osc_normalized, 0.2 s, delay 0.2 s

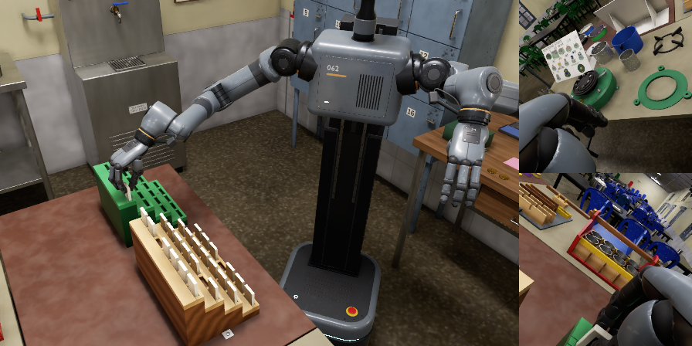R 556 -551 196, 16 -6 -98, 80 -57 17, 2, tips 17 37 123, 24 56 124, 6 55 124, -14 43 57. L 519 277 380, 0 0 -100, -100 0 0, 96, tips 17 13 122, 29 -106 123, 6 -107 125, -18 -107 121. Camera 1431 130 954, -79 -26 -56, -32 95 1

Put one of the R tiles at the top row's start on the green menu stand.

[0.000, 0.000, 0.000, 0.000, 0.000, 0.000, 0.83, -0.004, -0.010, 0.002, 0.001, 0.012, 0.001, 0.000, 0.015, 0.002, 0.000, 0.000, 0.000, 0.000, 0.000, 0.000, 0.000, 0.000, 0.000, -1.00, 0.000, 0.000, 0.000, 0.000, 0.000, 0.000, 0.000, 0.000, 0.000, 0.000, 0.000, 0.000]
